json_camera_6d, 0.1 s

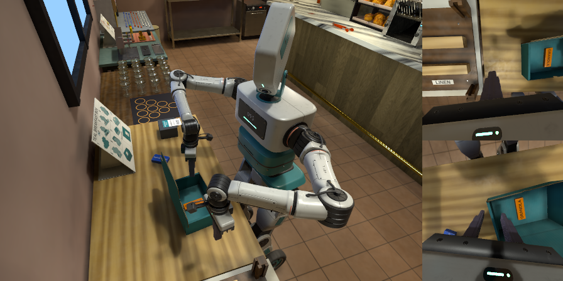R -91 144 1216, -1 78 63, 2 63 -78, 49. L 22 332 873, 0 77 64, -41 -58 70, 0. Base. Camera 1008, 0 -77 -64
{"right": {"position": [-0.091, 0.144, 1.216], "rotation": [1.000, -0.004, 0.020, 0.018, 0.632, -0.775], "gripper": 0.049}, "left": {"position": [0.022, 0.332, 0.873], "rotation": [-0.910, 0.262, -0.321, -0.415, -0.579, 0.702], "gripper": 0.000}, "base": [0.000, 0.000, 0.000]}

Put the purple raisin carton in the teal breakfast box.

{"right": {"position": [-0.096, 0.115, 1.254], "rotation": [0.989, 0.100, -0.110, -0.149, 0.631, -0.762], "gripper": 0.049}, "left": {"position": [0.023, 0.333, 0.873], "rotation": [-0.910, 0.262, -0.321, -0.415, -0.578, 0.703], "gripper": 0.000}, "base": [0.000, 0.000, 0.000]}
